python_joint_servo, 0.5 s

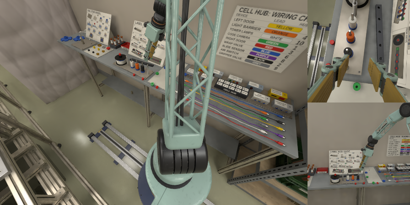R joints 51 24 114 29 33 -75, 552 -509 150, 33 0 -94, 1 -100 0, 52. Torso joints 48. Base. Camera 25 149 612, 37 -51 -77, -81 -59 0
arm.servo_j([0.894, 0.424, 1.990, 0.501, 0.570, -1.310])
arm.gripper.move(0.052)
torso.move(0.048)
base.move(0.000, 0.000, 0.000)

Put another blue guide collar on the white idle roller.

arm.servo_j([0.963, 0.543, 1.806, 0.117, 0.740, -1.065])
